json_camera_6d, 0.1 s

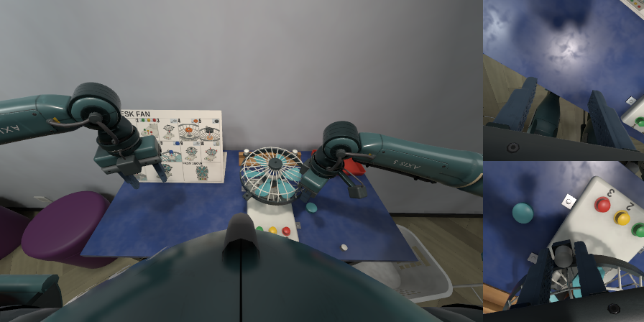R 196 99 478, -1 67 74, -72 51 -47, 25. L -241 50 422, 0 68 74, 94 -24 22, 57. Base. Head 0 48. Camera 1387, 0 -67 -74
{"right": {"position": [0.196, 0.099, 0.478], "rotation": [0.698, 0.535, -0.477, -0.716, 0.515, -0.471], "gripper": 0.025}, "left": {"position": [-0.241, 0.050, 0.422], "rotation": [-0.327, -0.697, 0.638, 0.945, -0.238, 0.225], "gripper": 0.057}, "base": [0.000, 0.000, 0.000], "head": [-0.002, 0.839]}

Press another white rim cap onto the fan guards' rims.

{"right": {"position": [0.196, 0.099, 0.478], "rotation": [0.697, 0.534, -0.479, -0.717, 0.513, -0.472], "gripper": 0.035}, "left": {"position": [-0.241, 0.050, 0.423], "rotation": [-0.327, -0.696, 0.639, 0.945, -0.238, 0.225], "gripper": 0.057}, "base": [0.000, 0.000, 0.000], "head": [-0.003, 0.838]}
